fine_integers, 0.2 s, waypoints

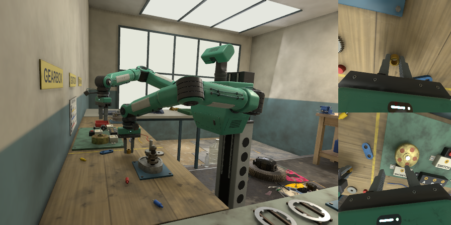R 690 -268 171, 0 0 -100, 26 -97 0, 50. L 601 -53 31, 0 0 -100, 99 -15 0, 22. Base. Camera 900 876 360, -49 -86 -12, -87 49 5
68965,-26815,17094,-31121,-4088,39,5026,60108,-5251,3121,-23765,-20488,-1,2241,0,0,0

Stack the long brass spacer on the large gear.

68939,-26763,17130,-31126,-4196,9,5026,59349,-2567,11513,-23787,-20502,19,22,6,-38,-5
